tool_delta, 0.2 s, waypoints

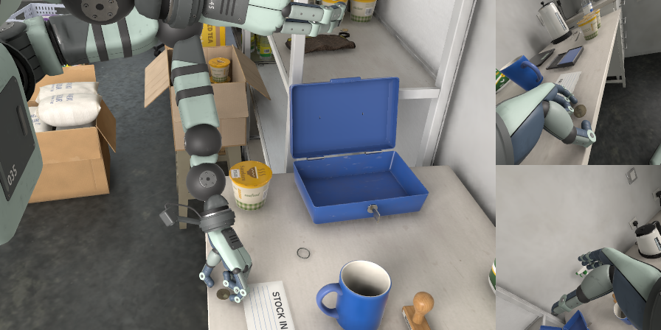R 54 134 525, 59 9 80, 79 17 -59, 81, tips 13 -10 103, 18 89 104, 3 90 105, -11 90 102. L -43 681 585, -23 92 -30, -78 1 63, 24, tips 13 -14 90, 13 -65 91, 5 -37 62, -8 -34 56. Camera 680, 0 57 82, 100 -1 0

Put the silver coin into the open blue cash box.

R500501500500500500500 L499500500500500499494t501495500i501505500m500500500r500500500
